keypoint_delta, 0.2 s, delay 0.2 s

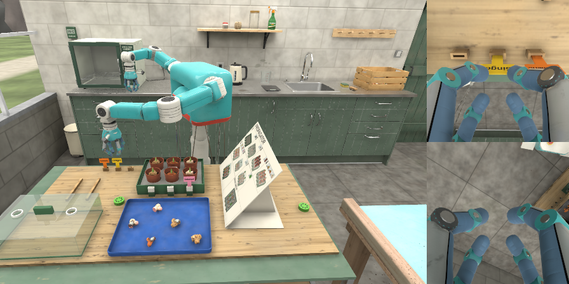R -550 446 1688, 0 100 0, -14 1 -99, 30, tips 0 -22 123, 22 0 124, 0 22 123, -22 0 123. L -457 577 1032, 1 100 0, -66 1 -75, 30, tips 0 22 123, 22 0 123, 0 -22 123, -22 0 124. Base. Camera 692, 1 45 90, 100 -2 0

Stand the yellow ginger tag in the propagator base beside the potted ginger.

R500500500499500495500500504t500500500i500500500m500500500r501500500 L501528501508499509491499489t500492500i493500500m500506500r508500500 B500500500
